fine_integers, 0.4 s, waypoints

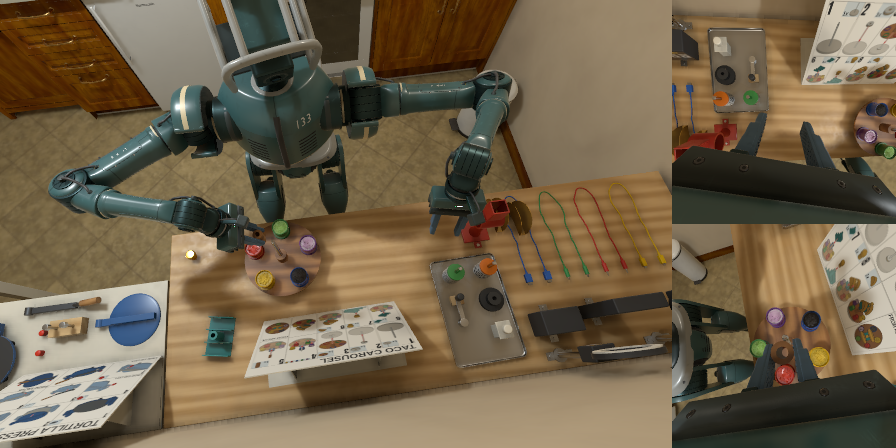R 335 -98 1064, 1 53 -85, 100 -1 0, 25. L 406 369 1142, 33 -7 -94, -22 -98 0, 48. Base. Camera 660 87 1920, -36 3 -93, 12 99 -2
33513,-9840,106412,-19214,-18966,-5534,2515,40594,36892,114230,30444,-3383,5238,4768,0,0,0

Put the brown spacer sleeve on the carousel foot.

33532,-7228,104777,-19223,-18959,-5547,1894,40627,36947,114182,30438,-3379,5230,4768,-13,0,-1
